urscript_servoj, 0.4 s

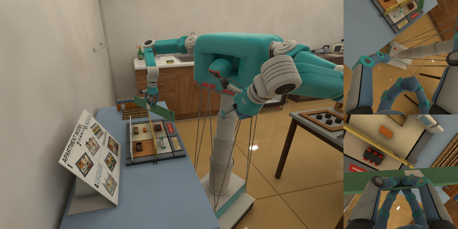R joints 47 79 -70 127 -114 78 14, 328 -367 181, 3 -13 -99, -66 -74 8, 9, tips 0 -12 122, 12 0 122, 0 11 123, -10 0 123. L joints 58 65 -39 80 -59 98 -78, 462 302 396, -22 -61 -76, -25 -72 65, 72, tips 0 102 102, 33 0 123, 0 17 79, -33 0 123. Torso joints 577. Base. Camera 966 589 681, -57 -68 -46, -76 66 -2
servoj([0.8140, 1.3758, -1.2155, 2.2237, -1.9845, 1.3543, 0.2475]) # right
rq_move(237) # right
set_thumb([0.000, -0.012, 0.122]) # right
set_index([0.012, 0.000, 0.122]) # right
set_middle([0.000, 0.011, 0.123]) # right
set_ring([-0.010, 0.000, 0.123]) # right
servoj([1.0192, 1.1324, -0.6893, 1.4023, -1.0258, 1.7178, -1.3537]) # left
rq_move(110) # left
set_thumb([0.000, 0.102, 0.102]) # left
set_index([0.033, 0.000, 0.123]) # left
set_middle([0.000, 0.017, 0.079]) # left
set_ring([-0.033, 0.000, 0.123]) # left
set_torso([0.577])
set_base([0.000, 0.000, 0.0000])

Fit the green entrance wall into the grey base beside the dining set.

servoj([0.8838, 1.0563, -1.2137, 2.1721, -1.9934, 1.5622, 0.7515]) # right
rq_move(255) # right
set_thumb([0.000, -0.006, 0.119]) # right
set_index([0.004, -0.001, 0.118]) # right
set_middle([0.000, 0.003, 0.119]) # right
set_ring([-0.002, -0.001, 0.119]) # right
servoj([1.0207, 1.1328, -0.6888, 1.4004, -1.0243, 1.7201, -1.3535]) # left
set_torso([0.576])
